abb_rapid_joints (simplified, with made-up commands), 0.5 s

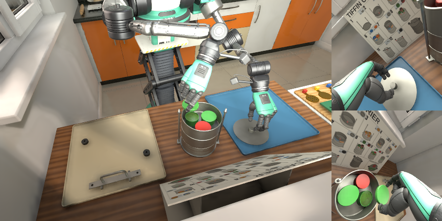R joints 99 13 -94 68 56 -106 86, 599 -110 223, -18 -23 -96, 75 -66 2, 35, tips 15 11 124, 15 79 125, 6 44 71, -10 40 64, -21 39 58. L joints 48 18 -32 71 26 -64 13, 660 158 60, 1 0 -100, -98 18 -1, 35, tips 15 -22 124, 23 -72 125, 7 -72 126, -10 -40 66, -21 -39 59. Torso joints 255. Base. Camera 987 -325 624, -68 22 -70, 35 94 -5
T_ROB_R: MoveAbsJ [99.0,12.9,-94.0,67.9,56.2,-105.8,86.2], v10, fine, tool0;
T_ROB_R: g_MoveTo 35.2;
T_ROB_R: Set_thumb [15.0,11.1,124.3];
T_ROB_R: Set_index [15.4,79.0,125.4];
T_ROB_R: Set_middle [6.3,43.6,71.4];
T_ROB_R: Set_ring [-9.6,40.0,63.8];
T_ROB_R: Set_little [-21.2,39.1,57.6];
T_ROB_L: MoveAbsJ [48.1,18.5,-31.8,70.7,26.3,-63.5,12.8], v10, fine, tool0;
T_ROB_L: g_MoveTo 35.3;
T_ROB_L: Set_thumb [15.1,-21.8,124.2];
T_ROB_L: Set_index [23.4,-72.0,125.5];
T_ROB_L: Set_middle [6.6,-72.2,125.5];
T_ROB_L: Set_ring [-9.6,-40.1,65.8];
T_ROB_L: Set_little [-21.3,-38.9,59.1];
Set_torso [254.6];
Set_base [0.0,0.0,0.0];

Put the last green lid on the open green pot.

T_ROB_R: MoveAbsJ [95.3,8.3,-94.2,62.2,55.6,-107.3,91.7], v80, fine, tool0;
T_ROB_R: g_MoveTo 31.9;
T_ROB_R: Set_thumb [14.9,13.2,124.3];
T_ROB_R: Set_index [15.6,76.7,125.3];
T_ROB_R: Set_middle [6.3,43.6,71.3];
T_ROB_R: Set_ring [-9.7,40.1,63.6];
T_ROB_R: Set_little [-21.0,39.0,57.5];
T_ROB_L: g_MoveTo 35.5;
T_ROB_L: Set_thumb [15.2,-21.6,124.2];
T_ROB_L: Set_index [23.4,-72.0,125.4];
T_ROB_L: Set_ring [-9.7,-40.1,65.9];
T_ROB_L: Set_little [-21.1,-38.9,59.1];
Set_base [-0.2,0.1,0.0];
